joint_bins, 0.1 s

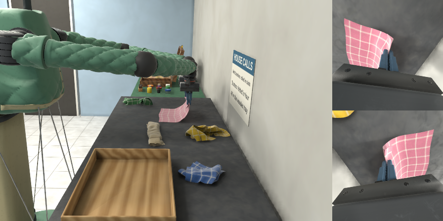R joints 85 -1 -97 64 88 -81 -25, 856 249 961, 0 0 -100, -100 -1 0, 2. L joints 74 55 -80 87 81 -86 -59, 856 441 960, -1 -1 -100, 100 0 -1, 2. Torso joints 759. Base. Camera 720 -1458 1431, 0 96 -29, 100 0 2

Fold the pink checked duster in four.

127 127 128 125 128 128 126 1 128 127 128 126 128 128 127 0 128 128 128 128
